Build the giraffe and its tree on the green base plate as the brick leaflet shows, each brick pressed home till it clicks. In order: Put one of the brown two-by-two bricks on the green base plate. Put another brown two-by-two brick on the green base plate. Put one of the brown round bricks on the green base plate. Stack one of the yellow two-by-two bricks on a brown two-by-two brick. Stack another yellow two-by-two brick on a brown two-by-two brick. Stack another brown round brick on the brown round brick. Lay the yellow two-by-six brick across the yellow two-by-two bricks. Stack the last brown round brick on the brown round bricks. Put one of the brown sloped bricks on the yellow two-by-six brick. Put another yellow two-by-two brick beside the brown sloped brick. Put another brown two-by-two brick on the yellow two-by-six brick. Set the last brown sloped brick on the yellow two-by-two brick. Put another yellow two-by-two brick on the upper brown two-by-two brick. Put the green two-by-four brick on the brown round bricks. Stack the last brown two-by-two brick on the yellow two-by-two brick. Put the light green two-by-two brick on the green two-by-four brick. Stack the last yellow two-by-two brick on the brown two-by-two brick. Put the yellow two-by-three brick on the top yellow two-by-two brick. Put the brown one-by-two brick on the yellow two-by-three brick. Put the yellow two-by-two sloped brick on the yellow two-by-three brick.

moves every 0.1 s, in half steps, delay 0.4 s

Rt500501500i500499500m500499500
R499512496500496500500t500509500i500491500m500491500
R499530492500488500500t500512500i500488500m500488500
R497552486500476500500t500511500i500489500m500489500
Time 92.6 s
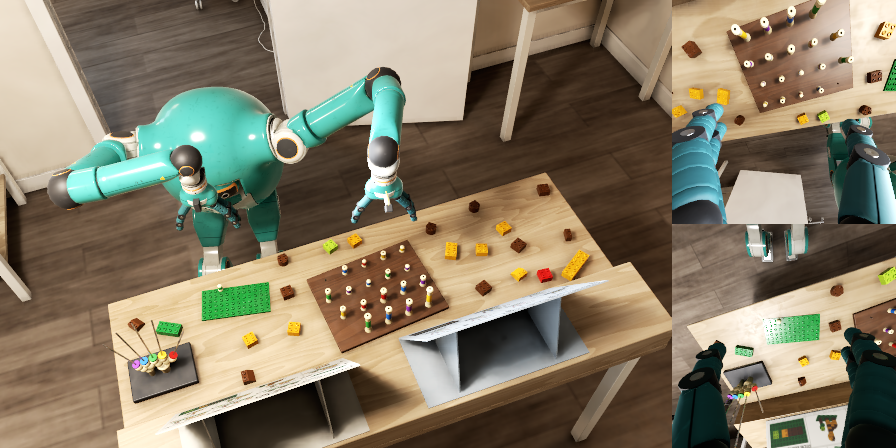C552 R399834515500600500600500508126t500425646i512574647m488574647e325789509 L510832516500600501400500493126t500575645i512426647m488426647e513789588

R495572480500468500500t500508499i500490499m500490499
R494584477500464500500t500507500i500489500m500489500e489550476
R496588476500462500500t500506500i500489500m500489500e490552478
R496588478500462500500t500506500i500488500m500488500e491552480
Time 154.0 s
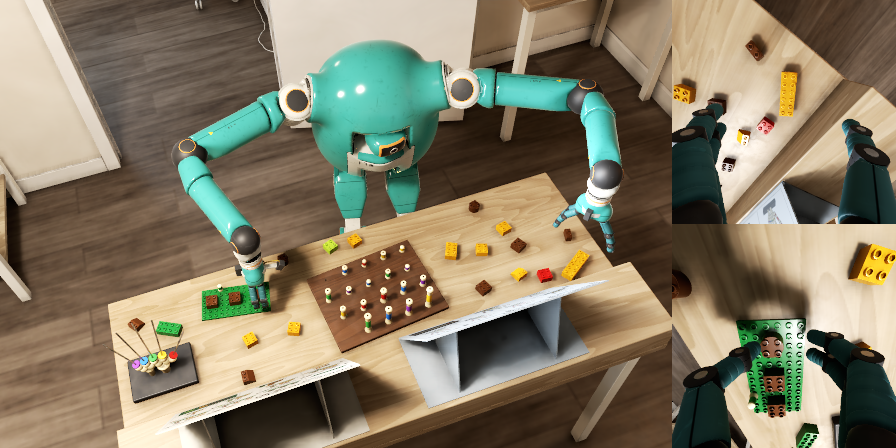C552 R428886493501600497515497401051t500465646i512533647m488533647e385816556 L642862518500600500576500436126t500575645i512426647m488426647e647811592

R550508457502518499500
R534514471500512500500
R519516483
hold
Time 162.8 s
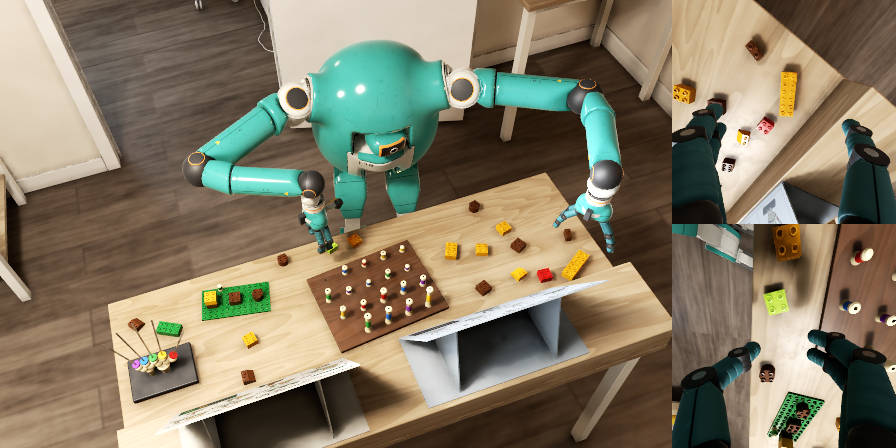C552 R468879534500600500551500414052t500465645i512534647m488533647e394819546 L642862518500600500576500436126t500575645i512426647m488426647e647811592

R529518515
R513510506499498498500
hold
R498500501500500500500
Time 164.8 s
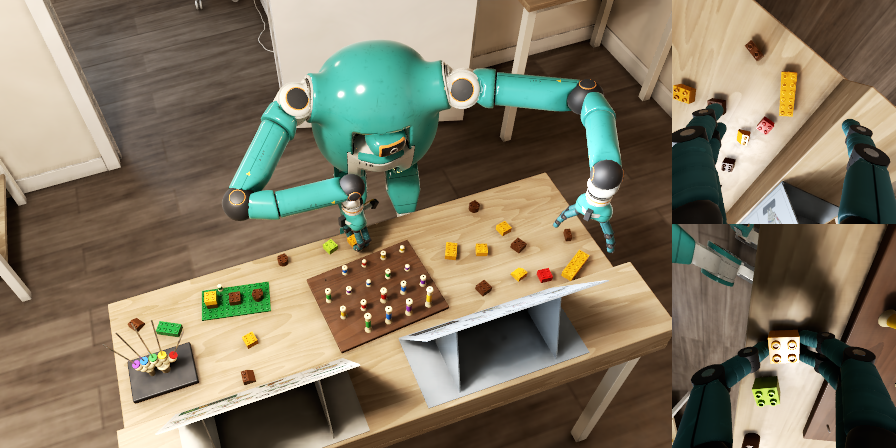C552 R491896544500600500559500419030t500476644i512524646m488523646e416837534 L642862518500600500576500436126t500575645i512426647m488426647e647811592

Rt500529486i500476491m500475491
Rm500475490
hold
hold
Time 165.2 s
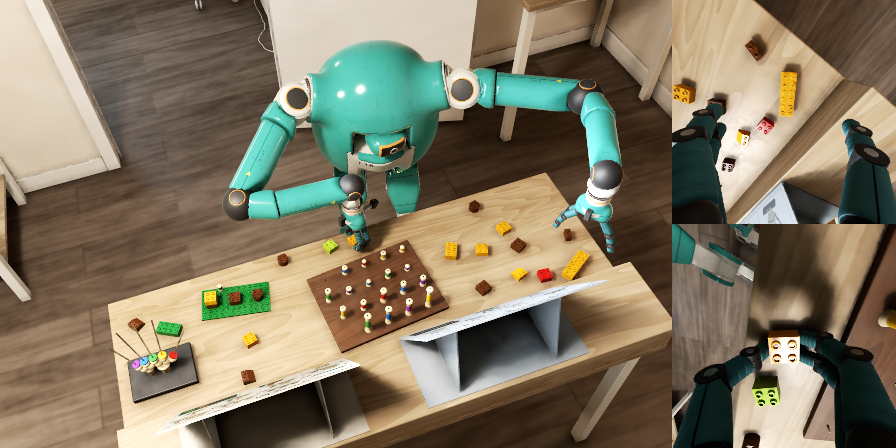C552 R491896544500600500559500419026t500479644i512522646m488521646e416837534 L642862518500600500576500436126t500575645i512426647m488426647e647811592

R495480498
R487460492500502500500
R467446480500506500500
R446440468500510500500
R425446456500514500500
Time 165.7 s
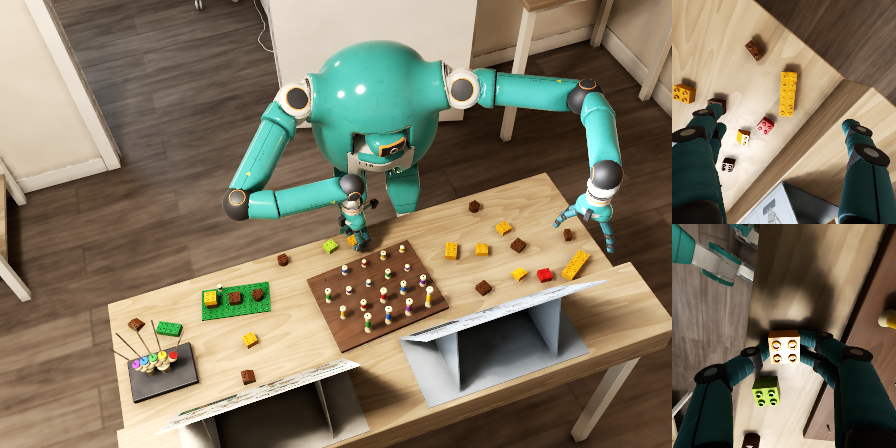C552 R491896544500600500559500419025t500479644i512522646m488521646e416837534 L642862518500600500576500436126t500575645i512426647m488426647e647811592

R412456450500516500500
R407468448500516500500e418442563
R407474446500516500500
R404480445500516500500
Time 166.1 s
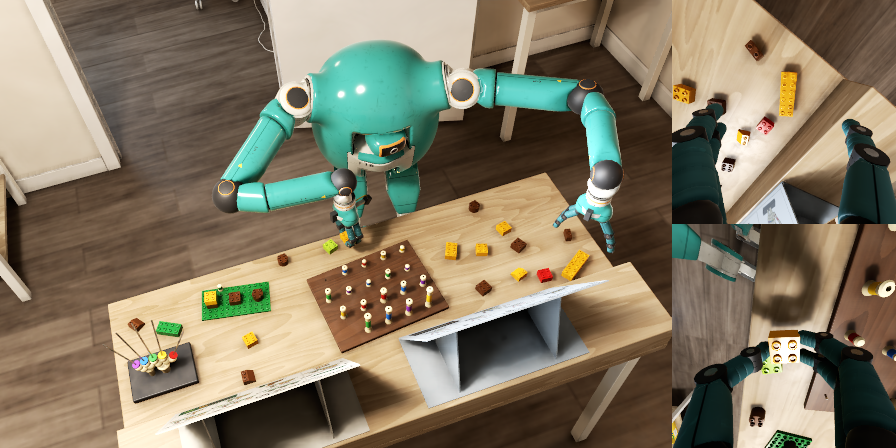C552 R484885540500600500556500417025t500479644i512522646m488521646e409829536 L642862518500600500576500436126t500575645i512426647m488426647e647811592

R402488446498516501500
R404490445498516501500
R404494445500516500500
R403498443498516501500
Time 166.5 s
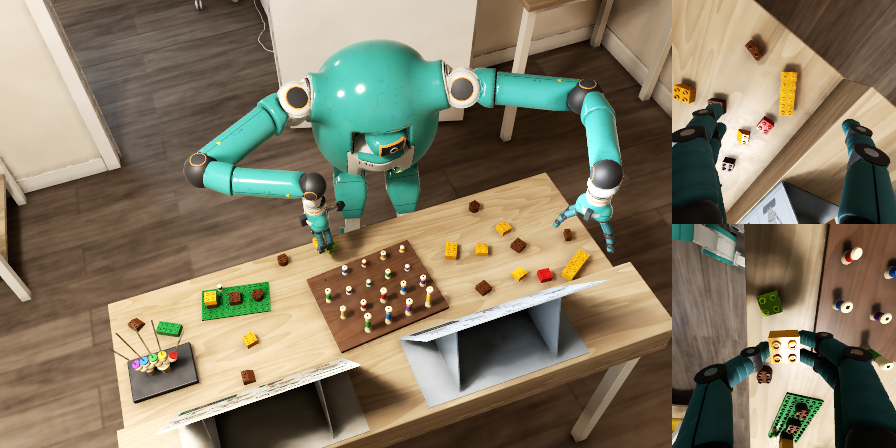C552 R464877529500600500545499411025t500479644i512522646m488521646e392817549 L642862518500600500576500436126t500575645i512426647m488426647e647810592

R404502445498516501500
R404508445499516503500
R406514444499516503500
R412522449500516500500
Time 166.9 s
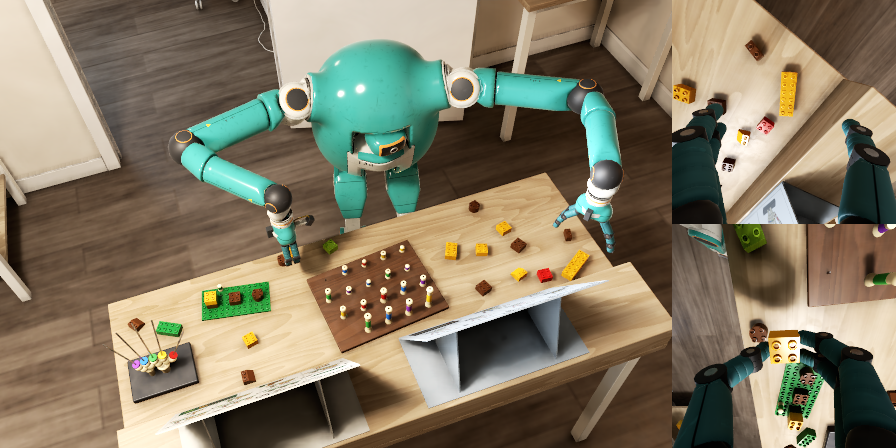C552 R443875517500600499534499406025t500479644i512522646m488521646e382810561 L642862518500600500576500436126t500575645i512426647m488426647e647811592

R421528456500514500500
R439532464498510501500e501506496
R455534474498508501500
R472528482
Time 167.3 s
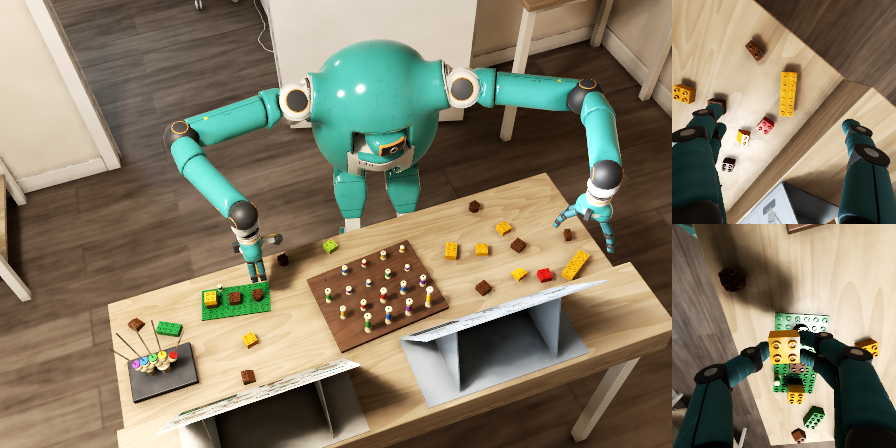C552 R423877505500600499523499403025t500479644i512522646m488521646e380808566 L642862518500600500576500436126t500575645i512426647m488426647e647811592

R487524492
R496518499
hold
hold
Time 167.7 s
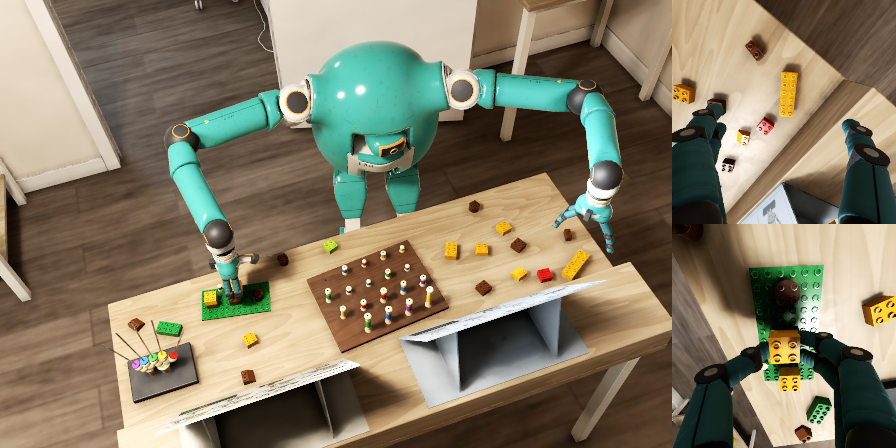C552 R409884497500600499514499401025t500479644i512522646m488521646e380810566 L642863518500600500576500436126t500575645i512426647m488426647e647811592

hold
hold
R499504498498498501500
R501508497
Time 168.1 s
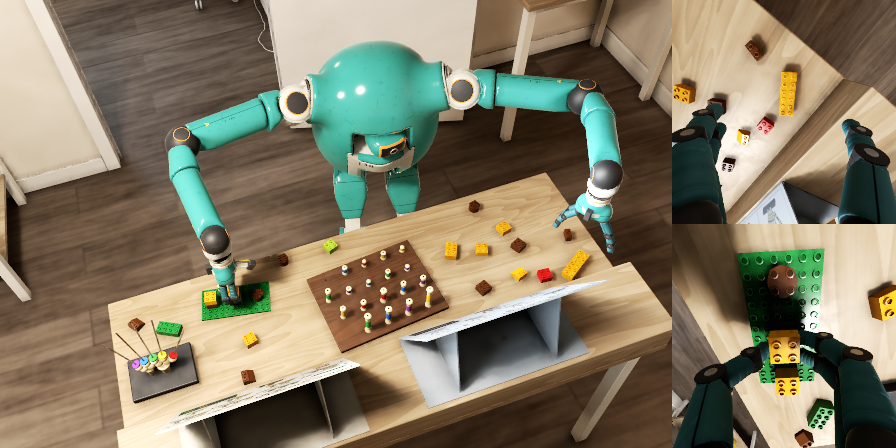C552 R407887496500600499514499401025t500479644i512522646m488521646e380811565 L642862518500600500576500436126t500575645i512426647m488426647e647811592

R502510499
R500510500
R498512501
R500514500
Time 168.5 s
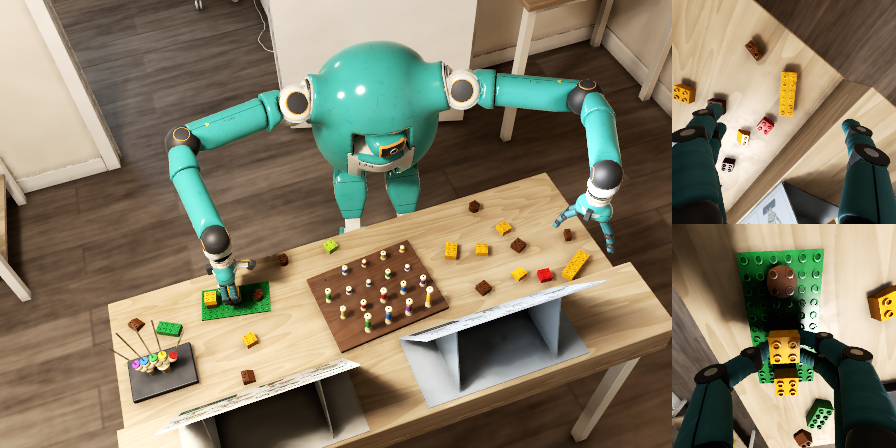C552 R407888496499600498515498401025t500479644i512522646m488521646e380811565 L642862518500600500576500436126t500575645i512426647m488426647e647811592

R500518500501498502500
R500522500
R500520500
hold
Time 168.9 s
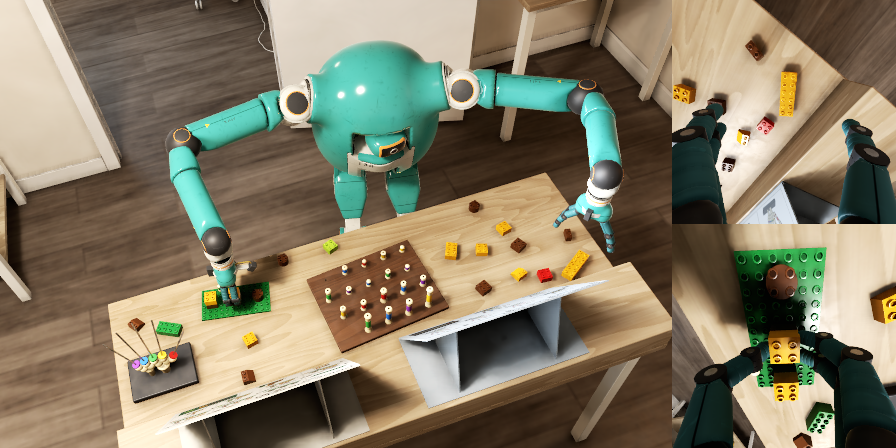C552 R407889496500600497515497401025t500479644i512522646m488521646e380812565 L642862518500600500576500436126t500575645i512426647m488426647e647811592

hold
R498508501t500515494i500487496m500487496
R500502500t500500501i500499500m500499500
R500500500t500499500i500501500m500501500
Rt500498500i500503500m500503500
Rt500497499i500504500m500504500
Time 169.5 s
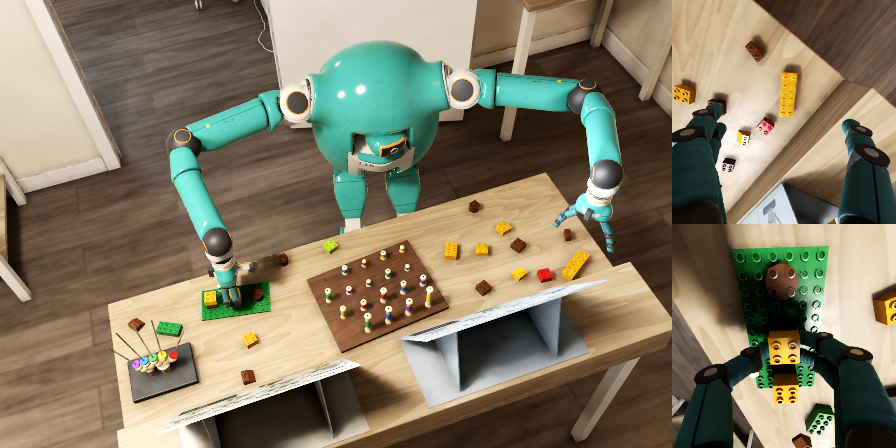C552 R407890496499600497516497401025t500479644i512521646m488521646e380813565 L642862518500600500576500436126t500575645i512426647m488426647e647811592

Rt500494500i500506500m500507500
Rt500493501i500506500
hold
R501496502
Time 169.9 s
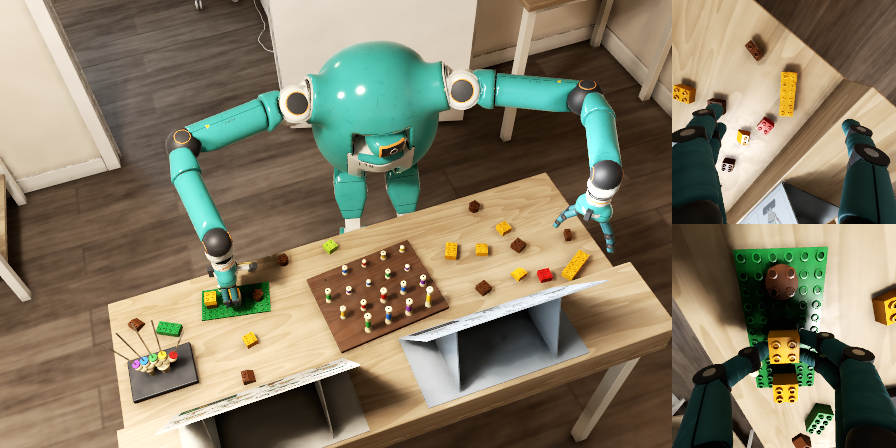C552 R407890496499600498516498401030t500476644i512524646m488523646e380813565 L642862518500600500576500436126t500575645i512426647m488426647e647811592

R504482505
R510464511t500496500i500504500m500504500
R528454530500492500500
R546454552502484499500
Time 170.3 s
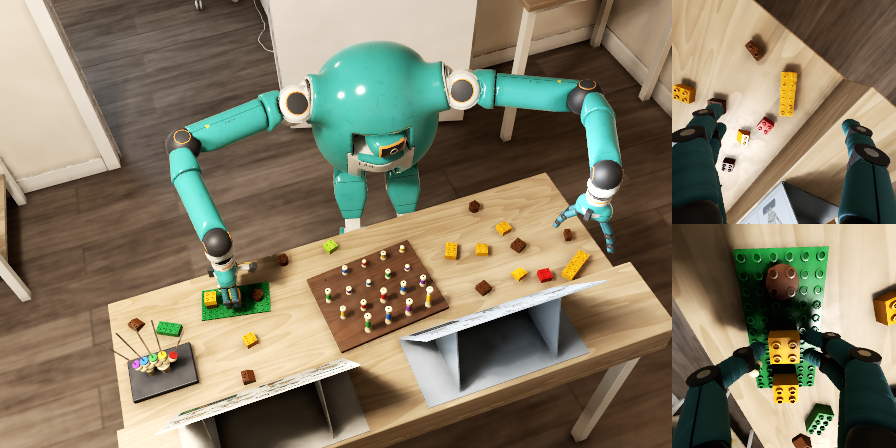C552 R407890496499600498516498401041t500471645i512529646m488529646e380813565 L642862518500600500576500436126t500575645i512426647m488426647e647811592

R562466567502480499500
R569482575502480499500
R573496580502480499500
R573506580504478499500
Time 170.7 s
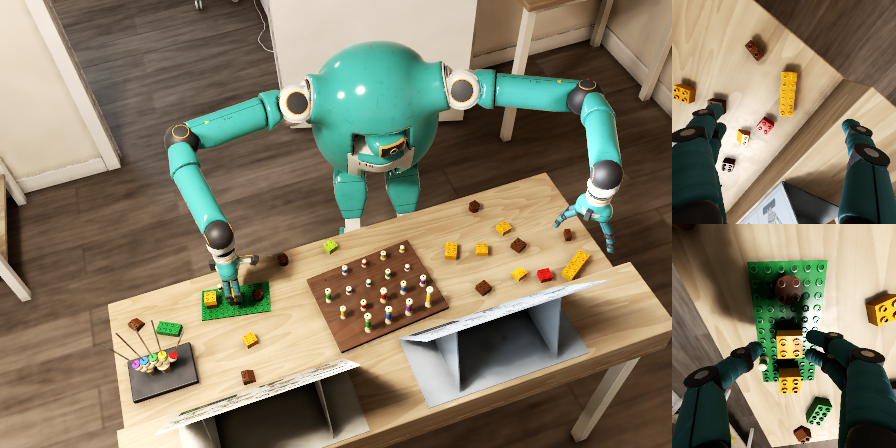C552 R410884499499600498518498402049t500467645i512532646m488532646e379809567 L642862518500600500576500436126t500575645i512426647m488426647e647811592

R566518572504480499500
R553524560502484499500
R536526540502490499500
R521522522
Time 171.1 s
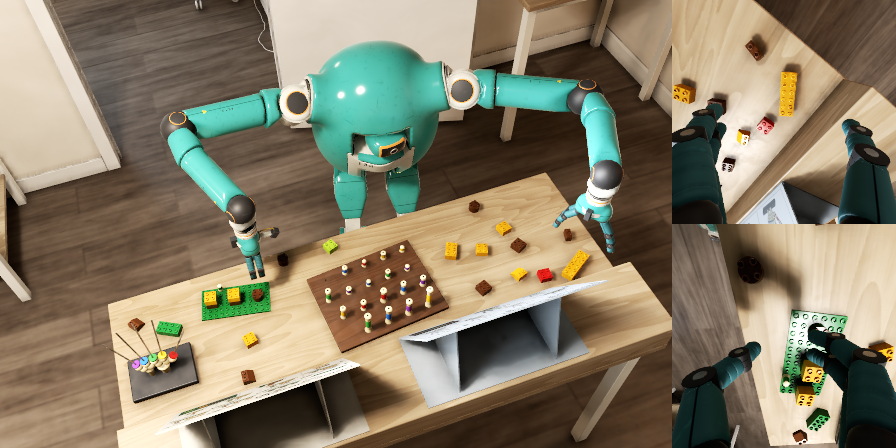C552 R422879513499600498530498405051t500466645i512534646m488533646e377804572 L642862518500600500576500436126t500575645i512426647m488426647e647811592

R510514509
hold
hold
hold
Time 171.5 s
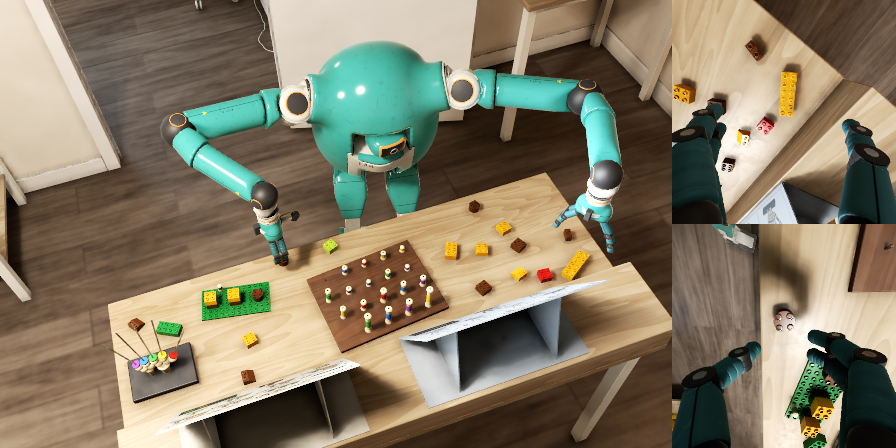C552 R436883528500600499544500410051t500466645i512534646m488533646e378806571 L642862518500600500576500436126t500575645i512426647m488426647e647811592

R506522498500490500500t500501500i500499500m500499500
R512542498500482500500t500508499i500494500m500494500
R509548497t500504500i500496500m500496500
R504540499500496500500t500504501i500496501m500496501
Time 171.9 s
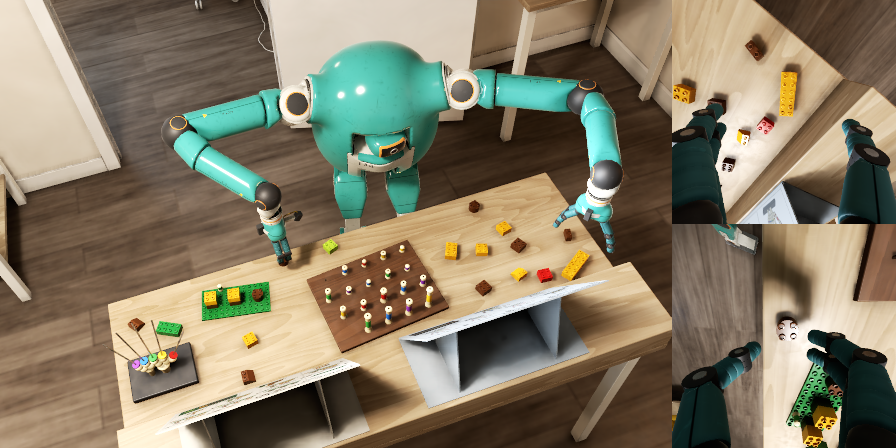C552 R437885529500600500544500410051t500466645i512534646m488533646e378807571 L642862518500600500576500436126t500575645i512426647m488426647e647811592

R500528500t500503501i500496501m500496501
R500516500t500501500i500499500m500499500
Rt500508498i500493498m500493498
Rt500501500i500498500m500498500
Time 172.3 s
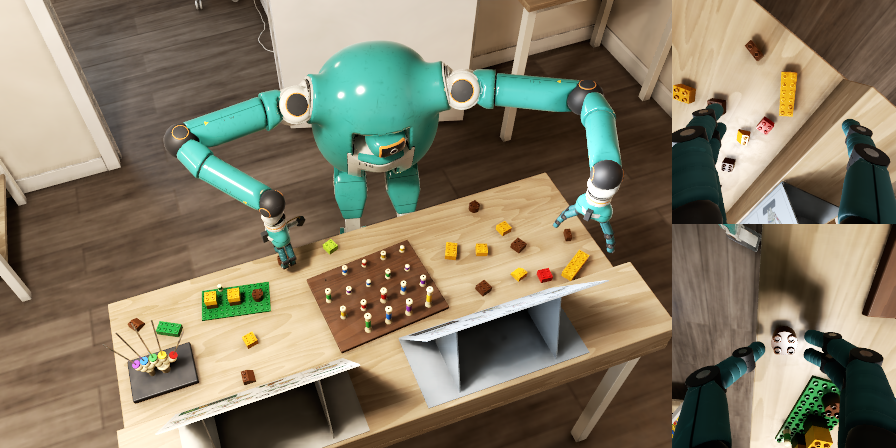C552 R439893529500600500551500414042t500470645i512530646m488530646e378812568 L642862518500600500576500436126t500575645i512426647m488426647e647811592

Rt500506499i500495499m500495499
Rt500501501i500499501m500498501
Rt500503501i500496501m500496501
Rt500503501m500496501
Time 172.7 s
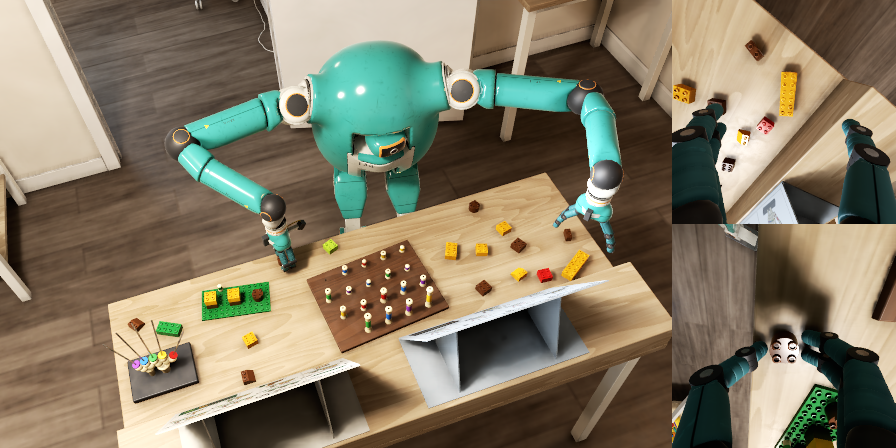C552 R439896529500600500551500414034t500475645i512526646m488525646e379814567 L642862518500600500576500436126t500575645i512426647m488426647e647811592

Rt500504500i500495500m500495500
Rt500503499i500498499m500497499
Rt500514495i500489496m500489496
Rt500524489i500482493m500481492
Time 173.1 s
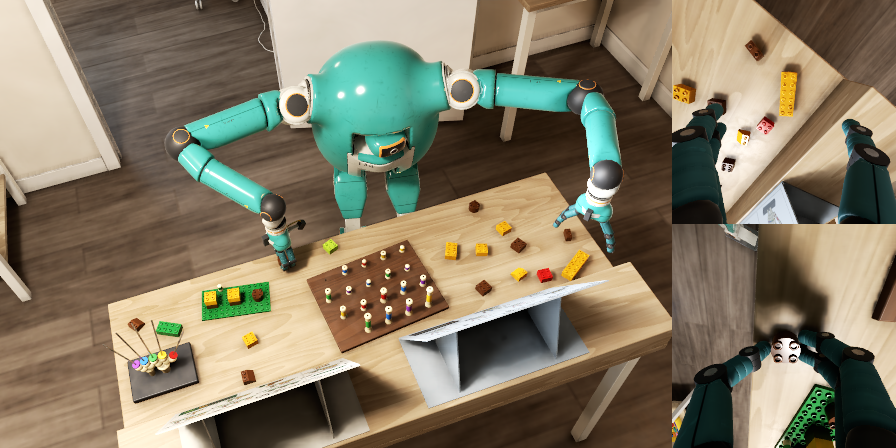C552 R439896529500600500551500414028t500477645i512523647m488522647e379814567 L642862518500600500576500436126t500575645i512426647m488426647e647811592

Rt500525488i500481493m500480492
Rt500524489
Rt500521491i500484494m500482493
Rt500515494i500487496m500486495
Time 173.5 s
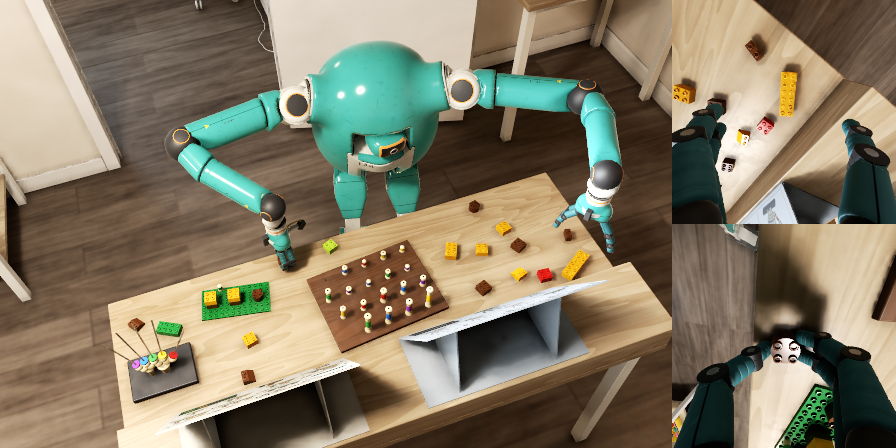C552 R439896529500600500551500414024t500480645i512520646m488520647e379814567 L642862518500600500576500436126t500575645i512426647m488426647e647811592

hold
R499498498t500516494
R496484495e501486502
R493468487500502500500e501474502
R484456467500510500500e501474502
R473452448500520500500
R464452428497528499500
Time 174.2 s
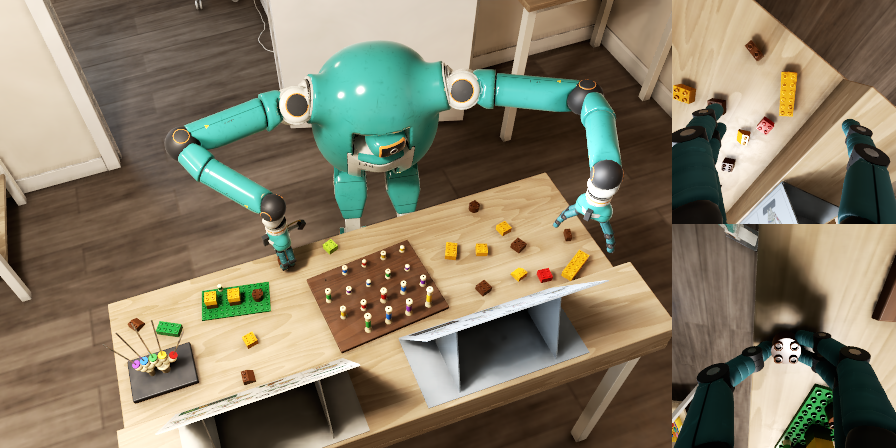C552 R439896529500600500551500414023t500480645i512520646m488520646e379814567 L642862518500600500576500436126t500575645i512426647m488426647e647811592

R459464421497530499500
R459478421497530499500
R463492426498526501500
R469508441498520501500t500517493m500485495
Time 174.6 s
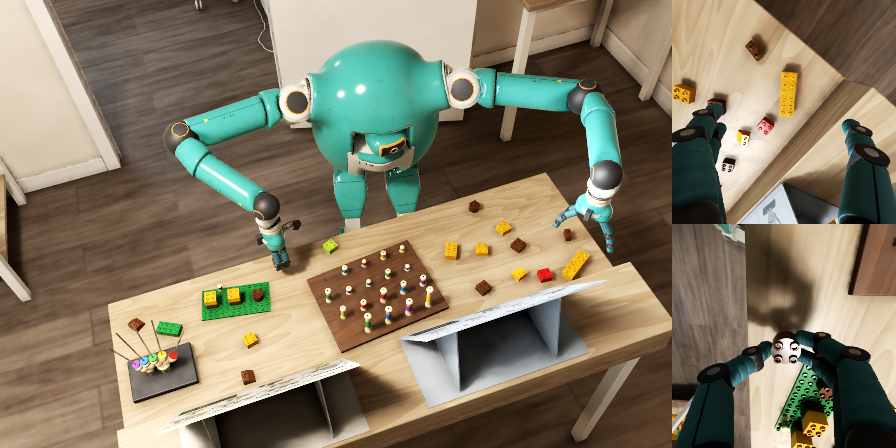C552 R435887522500600500544500410023t500480645i512520646m488520646e379809568 L642862518500600500576500436126t500575645i512426647m488426647e647811592

R478518457498514501500
R487524475t500516494i500488496m500486495
R493522487
R497514497
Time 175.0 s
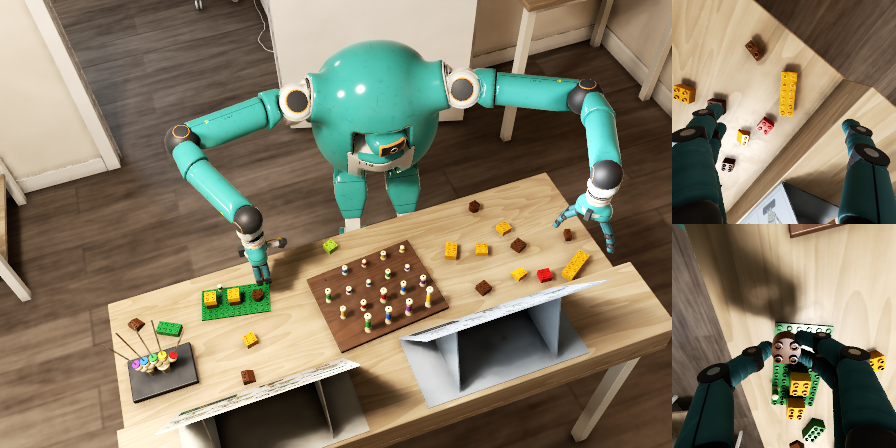C552 R427882505500600499524499403023t500480645i512520646m488520646e381810564 L642862518500600500576500436126t500575645i512426647m488426647e647811592

R500504500
hold
hold
R500504500500496500500
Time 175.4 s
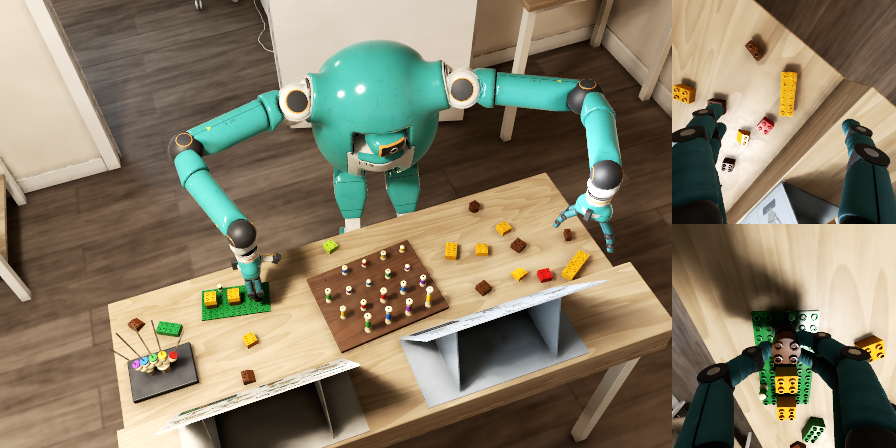C552 R423886499500600498518498402023t500480645i512520646m488520646e382814561 L642862518500600500576500436126t500575645i512426647m488426647e647811592

R500510500500492500500
R500512500
R499508498
R499510498
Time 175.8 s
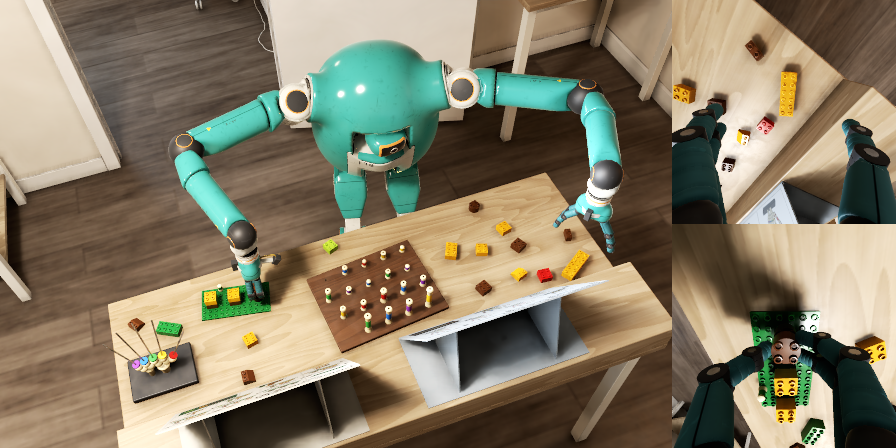C552 R423887499500600498519498402023t500480645i512520646m488520646e382814561 L642862518500600500576500436126t500575645i512426647m488426647e647811592

R500514500
R500516500t500517493i500487496m500485495
R498520501t500520491i500485495m500483494
R498520501t500523490i500483494m500481493
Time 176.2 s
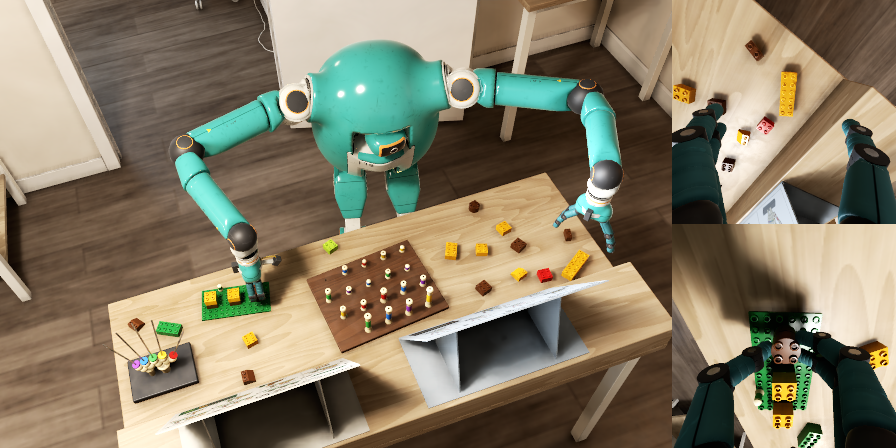C552 R423889498500600498522498402023t500480645i512520646m488520646e382815561 L642862518500600500576500436126t500575645i512426647m488426647e647811592

Rt500524490i500482494m500480493
Rt500525489i500481493m500479492
hold
R500514500t500519492i500485495m500484494
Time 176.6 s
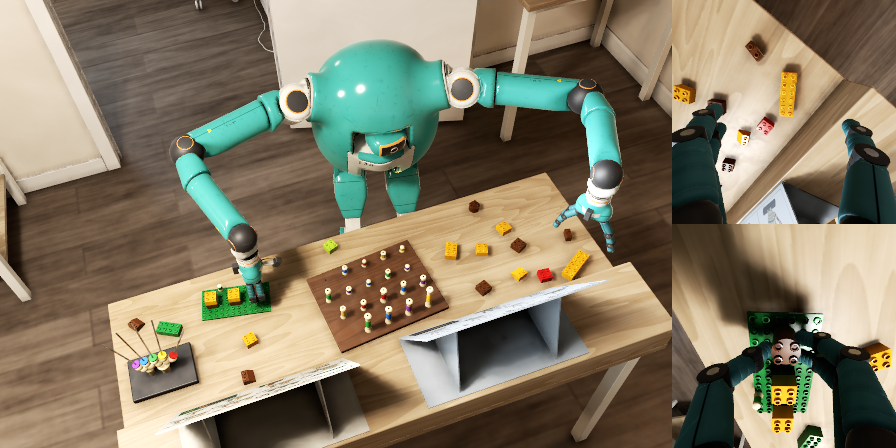C552 R423890498500600497522497402022t500481644i512520646m488519646e382816561 L642862518500600500576500436126t500575645i512426647m488426647e647811592

R500508500t500507498i500495499m500494499
R500500500t500499500i500501500m500501500
Rt500498500i500502500m500502500
Rt500497500i500503500m500503500
Rt500497500i500504500m500504500
Rt500491500i500509500m500509500
hold
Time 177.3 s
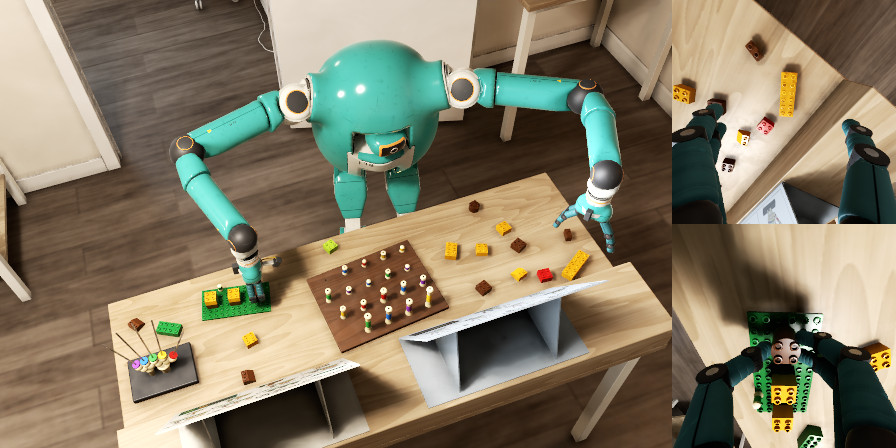C552 R423890498500600498522498402024t500479645i512520646m488520646e382816561 L642862518500600500576500436126t500575645i512426647m488426647e647811592

hold
R501480502m500502500 L501516497t500496500i500504500m500504500
R499460504500498500500t500496500i500504500m500504500 L503536497t500488500i500512500m500512500
R498446507500488500500 L505558496t500488500i500512500m500512500
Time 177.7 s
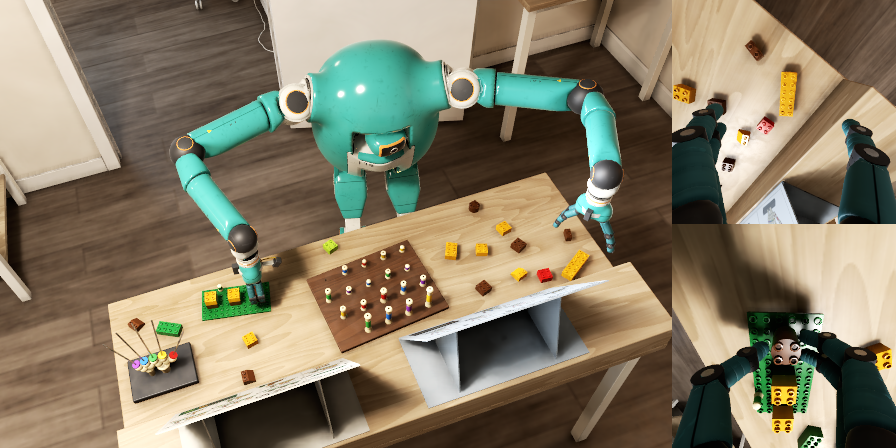C552 R423890498500600498522498402033t500475645i512525646m488525646e382816561 L642862518500600500576500436126t500575645i512426647m488426647e647811592

R498438511502476499500 L506570494500502500500t500490500i500511500m500511500
R497436516503468501500t500498501 L506574494t500493500i500511500m500511500
R496436518503466501500 L504566494t500494500i500511500m500511500
R495438521502466499500 L503552497t500494500i500511500m500511500
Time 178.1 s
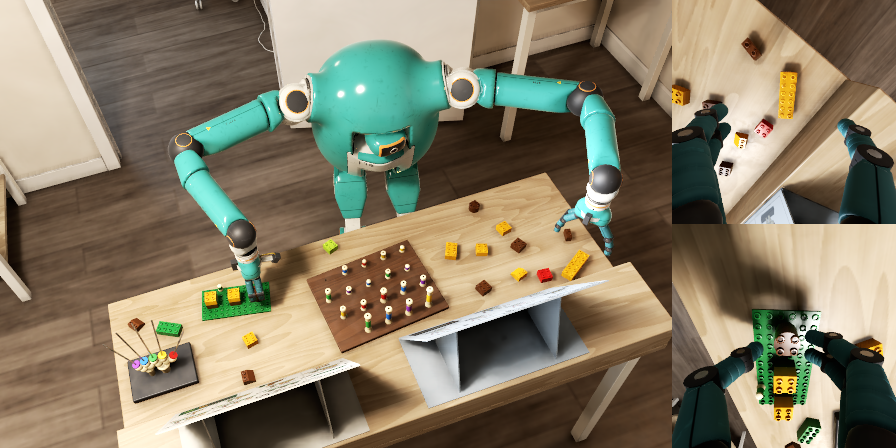C552 R423885499500600498523498403047t500467645i512532646m488532646e382814562 L642867517500600500576500436116t500567646i512434647m488434647e647812592

R495442523502466499500 L501532497t500494500i500511500m500511500
R497456520502472499500 L500516500t500493500i500511500m500511500
R498470513502482499500 Lt500492500i500511500m500511500
R498484507503490501500 Lt500491500i500511500m500511500
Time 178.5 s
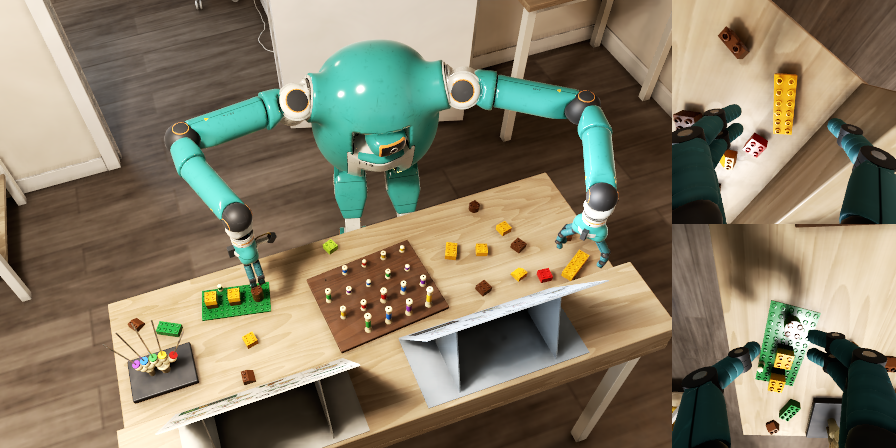C552 R422871502500600499545499411052t500465646i512534646m488534646e380808565 L644882516500600500576500435093t500558646i512447647m488447647e647819590

Lt500491500i500505500m500505500
Lt500491500i500505500m500505500
Lt500492500
Lt500500499i500502500m500502500
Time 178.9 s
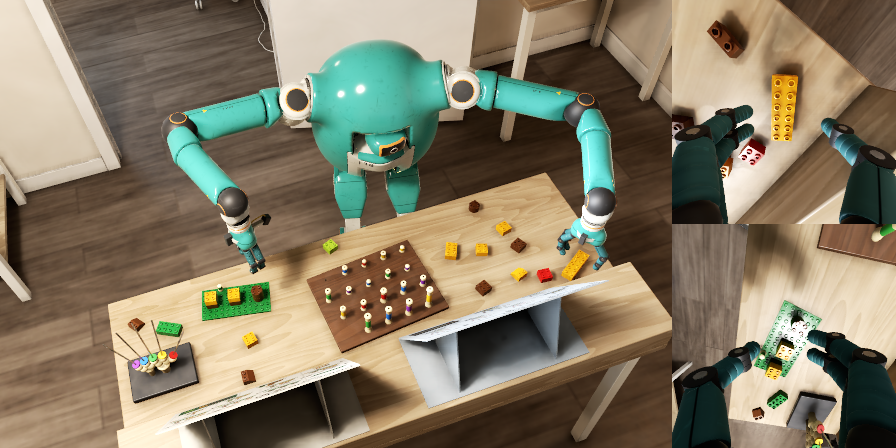C552 R422862506500600499560499420052t500465646i512534646m488534646e379803569 L644885516500600500576500435073t500550646i512460647m488460647e647821590

Lt500492499i500508499m500508499
L500502500t500496500i500503500m500503500
L498516501500502500500t500495500
L498534501t500495500i500502500m500502500
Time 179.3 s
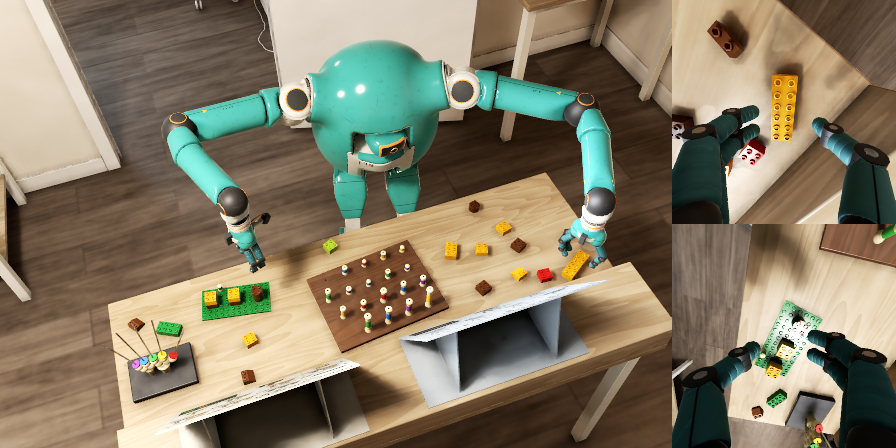C552 R421862506500600500561500421052t500465646i512534646m488534646e379803568 L644885516500600500576500435057t500540646i512465647m488465647e647821590

L498540501t500495500
L498538501t500495500i500505500m500505500
L500528500t500495500
L500516500t500497500i500502500m500502500
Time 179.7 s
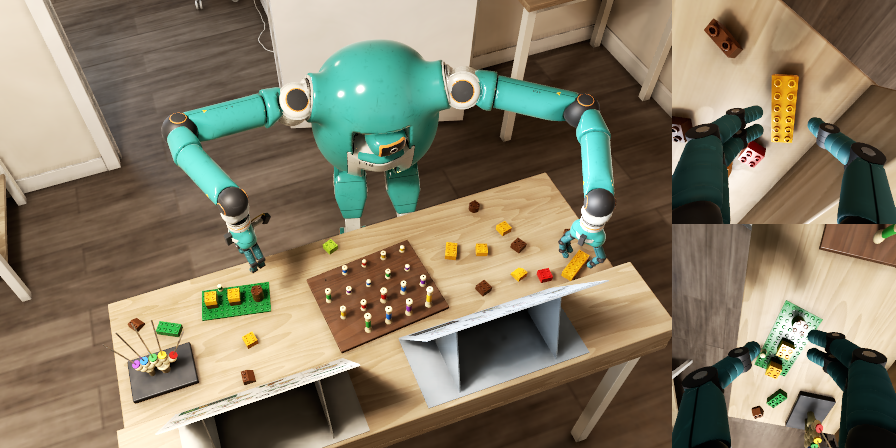C552 R421862506500600500561500421052t500465646i512534646m488534646e379803568 L643887516500600500575500434049t500535646i512469647m488469647e647821590

L499508498t500489497i500508498m500508498
Lt500497499i500503499m500503499
L500500500t500492498i500507499m500507499
Lt500502501i500499501m500499501
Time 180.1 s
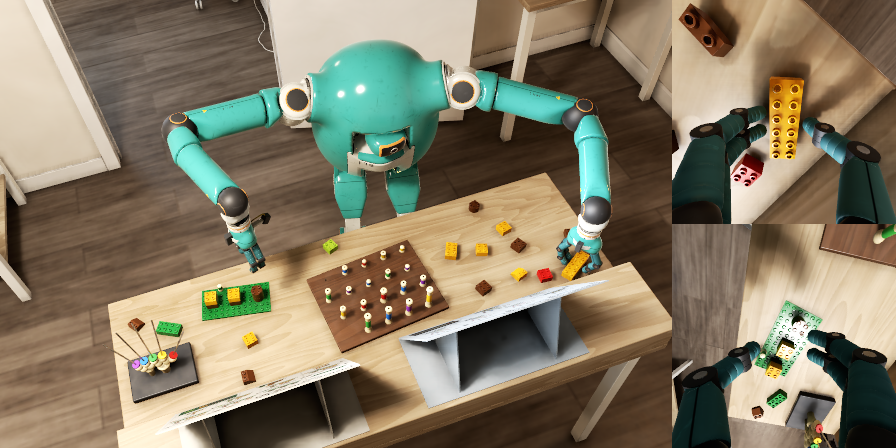C552 R421862506500600500561500421052t500465646i512534646m488534646e379803568 L643894516500600500575500434040t500530646i512473647m488473647e647825590

Lt500490497i500507498m500507498
Lt500478491i500516494m500516494
Lt500470486i500523491m500523491
Lt500472487
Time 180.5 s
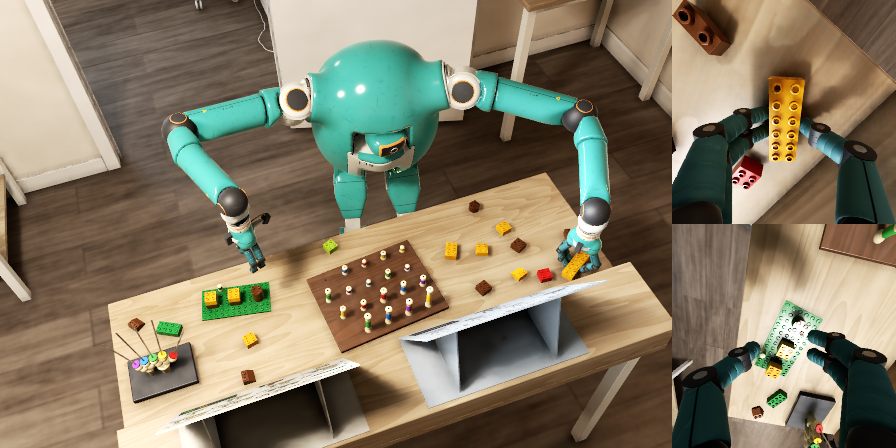C552 R421862506500600500561500421052t500465646i512534646m488534646e379803568 L643895516500600500575500434030t500524644i512477646m488477646e647825589

Lt500472487i500524491m500524491
hold
hold
L493484498
L482466498
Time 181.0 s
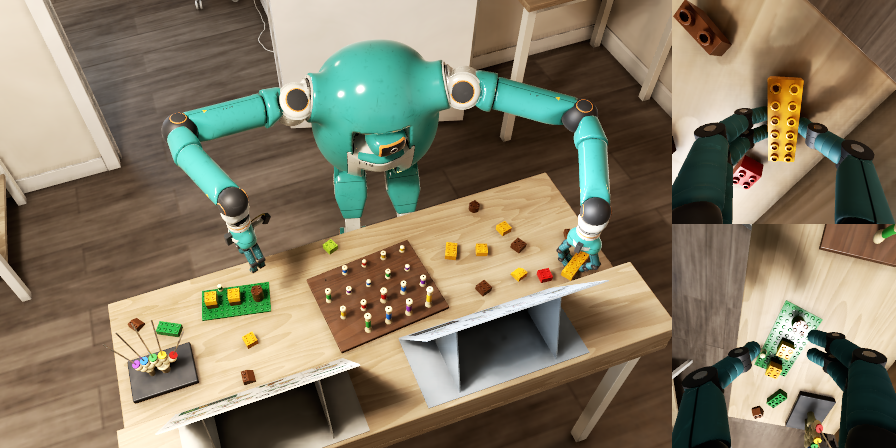C552 R421862506500600500561500421052t500465646i512534646m488534646e379803568 L643895516500600500575500434025t500521644i512478645m488478645e647825590

L460454495500506500500
L437452495500512500500
L419454493500518500500
L407458490500520500500
L401464490501520502500
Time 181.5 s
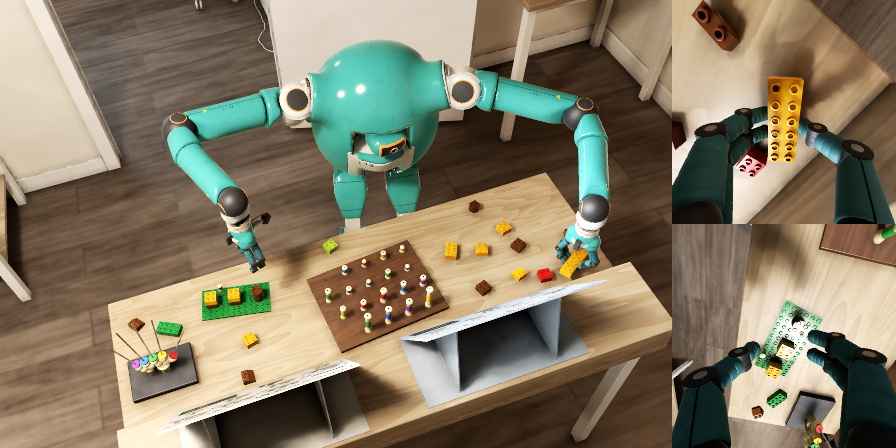C552 R422862506500600500561500421052t500465646i512534646m488534646e379803568 L642891516500600500575500434025t500521644i512478646m488478646e647824590

L399468491501520502500
L399470491501520502500
L399472489500518500500
L399474489500518500500
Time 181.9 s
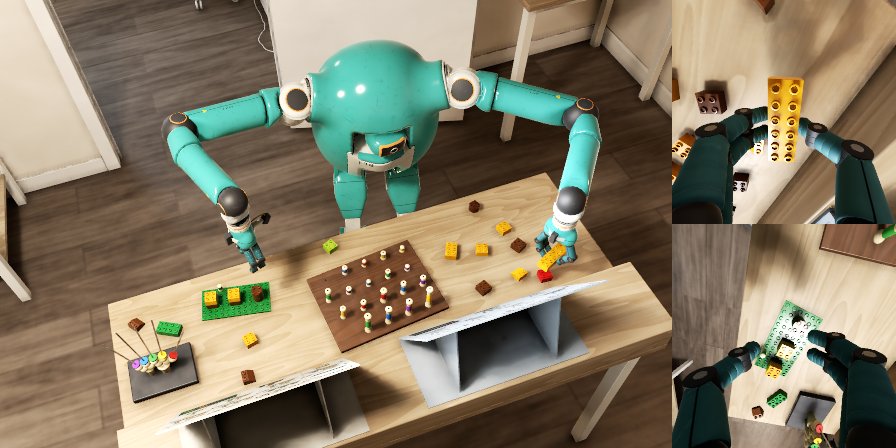C552 R421862506500600500561500421052t500465646i512534646m488534646e379803568 L623881514501600500566499425025t500521644i512478646m488478646e646822586

L399478491501520502500
L397478492501520502500
L397478490500520500500e456492435
L397480490500520500500e454482436
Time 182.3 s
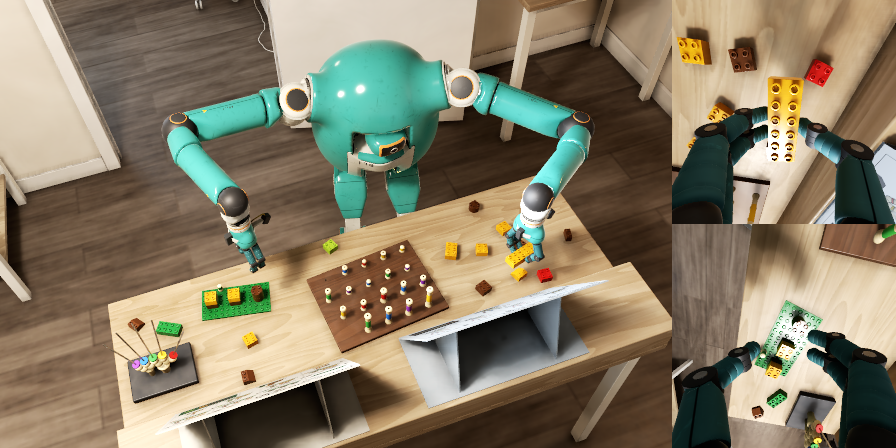C552 R421862506500600500561500421052t500465646i512534646m488534646e379803568 L601874512501600499554499416025t500521644i512478646m488478646e641825577

L397480490501520502500e450476437
L397482492501520502500e444482439
L401482490500518500500e441474442
L411486493500516500500e444478450
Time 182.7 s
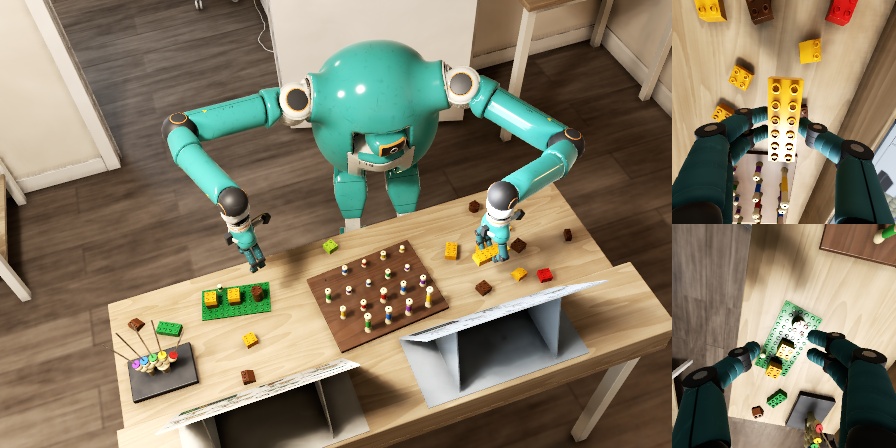C552 R422862506500600500561500421052t500465646i512534646m488534646e379803568 L579869511501600499541499409025t500521644i512478646m488478646e633827564

Re501492502 L425488493501514502500
L447492495501510502500
L467494497500508500500
L482498498
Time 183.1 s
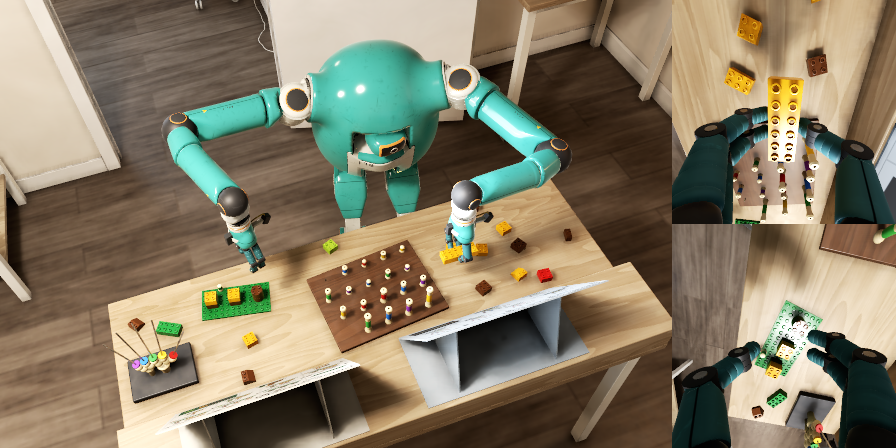C552 R421862506500600500561500421052t500465646i512534646m488534646e379803568 L557866509501600500528500404025t500521644i512478646m488478646e620822550

hold
L500500500
hold
hold
